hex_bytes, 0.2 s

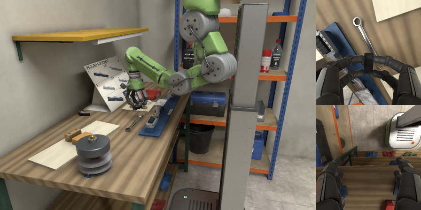R 275 422 1605, 0 100 0, -25 0 -97, 126, tips 18 -74 147, 18 74 147, -18 74 147, -18 -74 147. L -109 417 1115, 5 100 -6, -72 8 69, 16, tips 19 17 130, 18 -15 130, -18 -15 130, -18 17 130. Base. Camera 505, 0 35 94, 100 1 0

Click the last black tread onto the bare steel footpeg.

8008008008008008000008008008008008008008008008008008008005B67E67DF80C7FD71AFDB800800800800800800800800800800800800800800800
